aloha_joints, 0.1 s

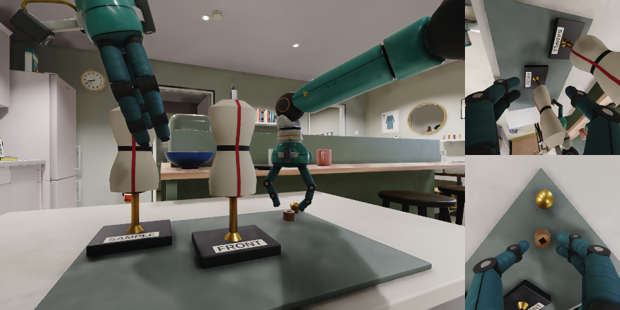R joints 123 70 -104 75 -69 75 -22, 609 -325 51, 0 2 -100, -68 -74 -1, 43, tips 0 -31 145, 12 29 147, -12 30 147. L joints 147 58 -92 115 -77 62 92, 467 -13 209, 30 -30 -91, 96 10 28, 72, tips 0 46 145, 12 -44 147, -12 -44 147. Torso joints 374. Base. Head -19 0. Camera 179 -29 169, 95 -33 0, -33 -95 0
[2.559, 1.016, -1.606, 2.014, -1.342, 1.082, 1.607, 0.57, 0.000, 0.046, 0.145, 0.012, -0.044, 0.147, -0.012, -0.044, 0.147, 2.146, 1.228, -1.817, 1.305, -1.203, 1.314, -0.380, 0.34, 0.000, -0.031, 0.145, 0.012, 0.029, 0.147, -0.012, 0.030, 0.147, 0.374, 0.000, 0.000, 0.000, -0.332, 0.003]

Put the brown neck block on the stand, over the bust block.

[2.559, 1.015, -1.606, 2.011, -1.341, 1.083, 1.605, 0.58, 0.000, 0.046, 0.145, 0.012, -0.044, 0.147, -0.012, -0.044, 0.147, 2.136, 1.225, -1.818, 1.305, -1.206, 1.305, -0.380, 0.33, 0.000, -0.030, 0.146, 0.012, 0.028, 0.147, -0.012, 0.030, 0.147, 0.374, 0.000, 0.000, 0.000, -0.332, 0.004]
